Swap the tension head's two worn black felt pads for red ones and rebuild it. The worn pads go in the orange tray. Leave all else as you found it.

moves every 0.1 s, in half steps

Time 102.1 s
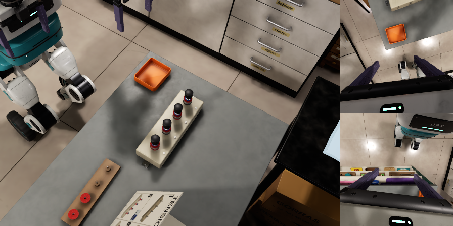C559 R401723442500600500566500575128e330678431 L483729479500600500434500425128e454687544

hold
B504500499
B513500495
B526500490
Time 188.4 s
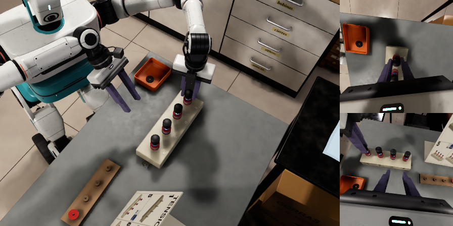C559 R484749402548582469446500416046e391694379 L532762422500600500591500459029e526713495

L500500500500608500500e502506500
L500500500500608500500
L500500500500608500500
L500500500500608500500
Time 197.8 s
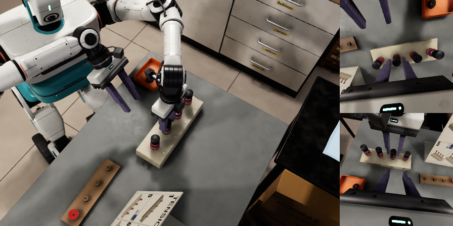C559 R484749402548582469446500416046e390695379 L512761392500600500565500576038e509706465

L500500500498614500500
L500500500498612500500
L500502500500612500500
L500500500500612500500
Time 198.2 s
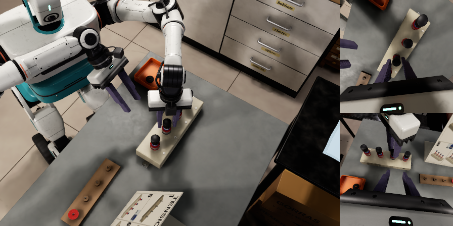C559 R484749402548582469446500416046e390695379 L512761392500600500600500510038e511709465

L500500500500612500500
L500500500500614500500
L500500500500614500500e502506498
L500500500500612500500
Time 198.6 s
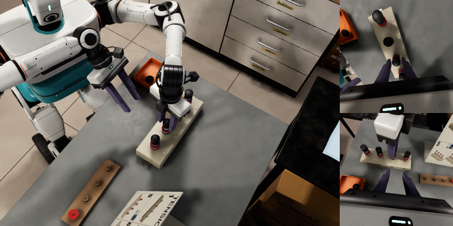C559 R484749402548582469446500416046e390695379 L512761392500600500571500430038e512711465

L500500500500612500500
L500500500500614500500
L500500500500614500500
L500500500500612500500
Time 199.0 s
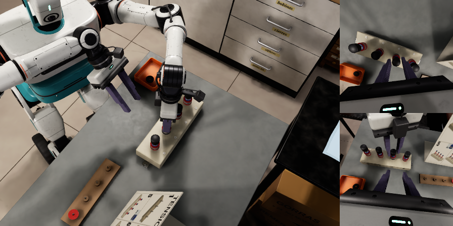C559 R484749402548582469446500416046e391695379 L512761392500600500481500402038e513714464

L500500500500612498500
L500500500500614498500e500502498
L500500500500614500500
L500500500500604500485
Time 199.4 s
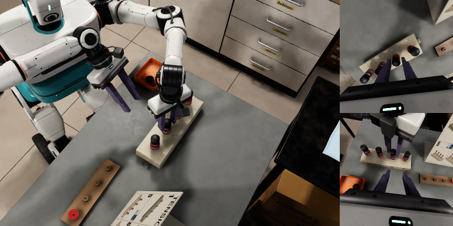C559 R484749402548582469446500416046e391694379 L512761392500600500412500452038e514715464

L500502500500564500500
L500500500500522500500
hold
L500500500500500500500
hold
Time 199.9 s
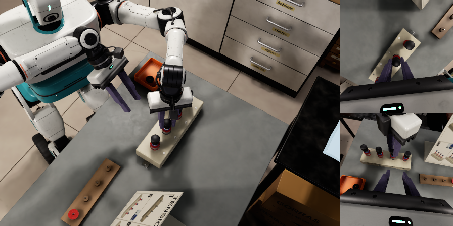C559 R484749402548582469446500416046e391694379 L513762392500600500402500479029e514716464

hold
L500500500500500500490
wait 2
L500500500500452500500
L500500500500402500500
L498500500500388500500
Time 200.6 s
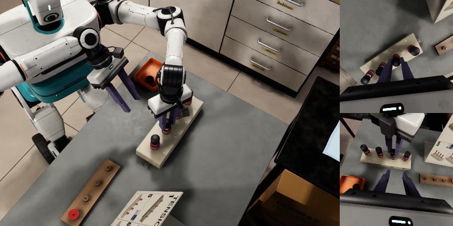C559 R484749402548582469446500416046e391694379 L513762392500600500423500436029e514716464

L498500500500388500500e494484501
L498500500500388500500
L498500500500386500500
L498500500500386500500
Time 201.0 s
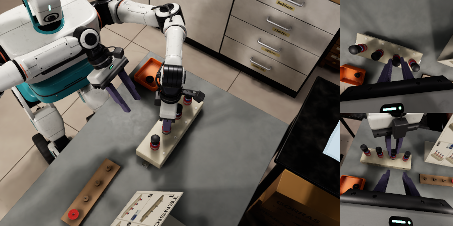C559 R484749402548582469446500416046e391694379 L513761392500600500500500400029e513713465

L498500500500388500500
L498500500500388500500
L498500498500386500500
L498500498500386500500e492486500
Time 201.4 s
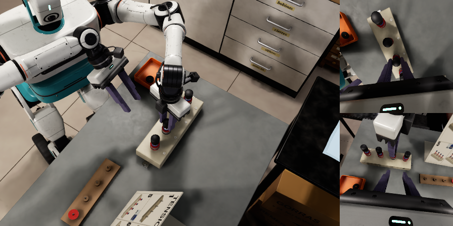C559 R484749402548582469446500416046e391694379 L513761392500600500576500436029e512711465

L498500498500388500500
L498500498500388500500
L498500498500386500500
L498500498500386500500
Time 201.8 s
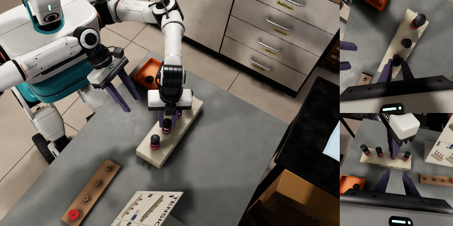C559 R484749402548582469446500416046e391694379 L513761392500600500598500517029e511709465

L498500498498388500500e493484505
L500500498498388500500
L500500498500386500500
L500500498500386500500
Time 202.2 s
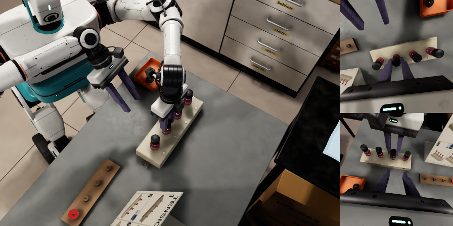C559 R484749402548582469446500416046e391694379 L512761392500600500559500581029e509706466

L500500498500386500500
L500500498500386500500e487482502
L500500498500388500500
L500500498500388500500
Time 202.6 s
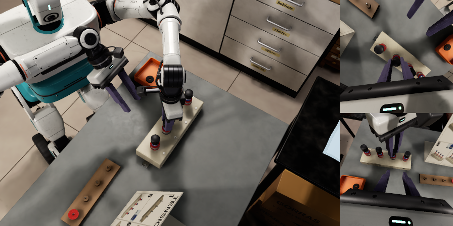C559 R484749402548582469446500416046e391694379 L512761392500600500466500594029e507702466

L500500498500386500500
L500500500500386500500
L500500500500396500510
L500500500500436500500
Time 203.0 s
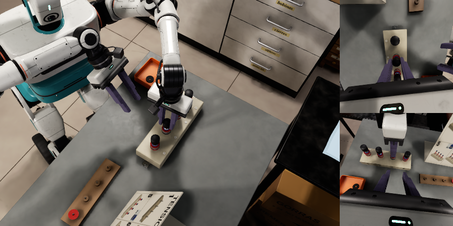C559 R484749402548582469446500416046e391694379 L513761392500600500409500541029e505699466

L500500500500478500500
hold
hold
hold
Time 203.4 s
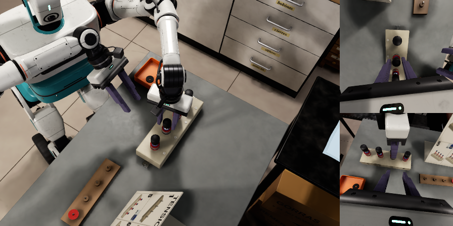C559 R484749402548582469446500416046e391694379 L512761392500600500407500537039e504699466

L500500500500508500500
L500500500500548500500
L500500500500592500500e506508499
L500500500500610500500
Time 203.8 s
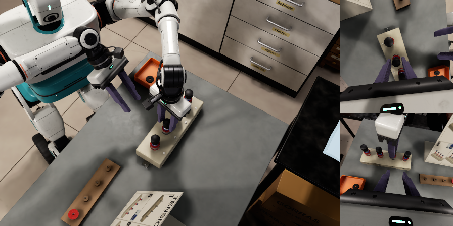C559 R484749402548582469446500416046e391694379 L512761392500600500435500576039e505700466

L500500500500612500500
L500500500500614500500
L502500500498614500500
L500500500498612500500
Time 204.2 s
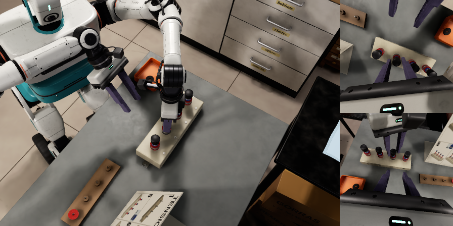C559 R484749402548582469446500416046e391694379 L513761392500600500516500599039e508704466

L500500500500612500500
L500500500500614500500e505510497
L500502500500614500500
L500500500500612500500
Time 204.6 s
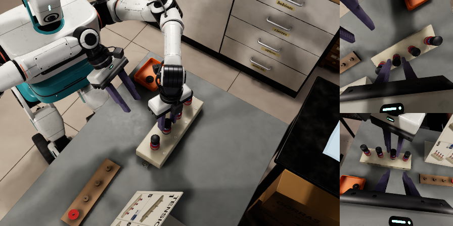C559 R484749402548582469446500416046e390695379 L512761392500600500586500551039e510707466

L500500500500612500500
L500500500500614500500
L500500500500614500500
L500500500500612500500
